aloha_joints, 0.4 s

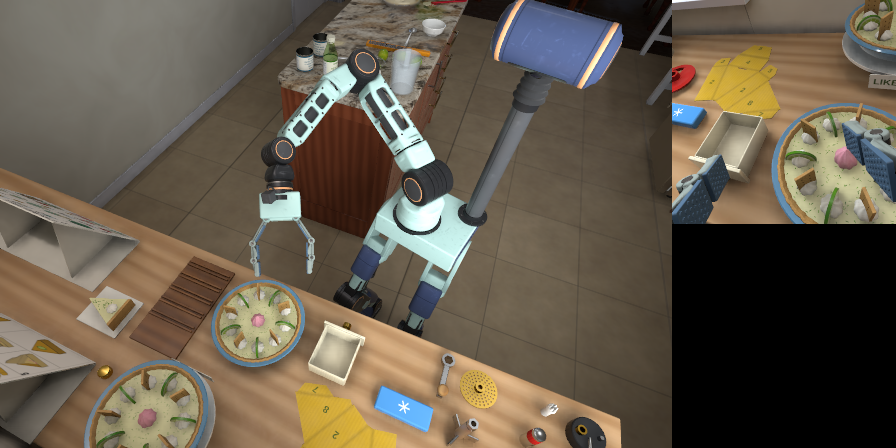R joints 109 58 94 118 -14 40 119, 477 -138 192, 60 54 -59, 67 -74 1, 108. Torso joints 301. Base. Camera 806 234 979, -51 -35 -78, -60 80 3
[1.909, 1.012, 1.638, 2.057, -0.238, 0.704, 2.071, 0.78, 0.301, 0.000, 0.000, 0.000]

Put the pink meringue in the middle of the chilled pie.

[1.947, 1.018, 1.674, 2.080, -0.244, 0.721, 2.086, 1.00, 0.301, 0.000, 0.000, 0.000]
